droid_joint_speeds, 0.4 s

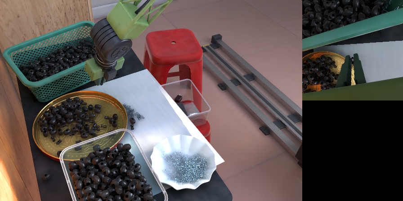R joints 20 70 68 -39 33 89, 1030 -445 44, 11 -41 -91, -98 -22 -2, 9. Torso joints 629. Camera 1217 352 727, -31 -65 -69, -90 43 0

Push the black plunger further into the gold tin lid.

[0.00, 0.00, 0.00, 0.00, 0.00, 0.00, 0.92, 0.000]
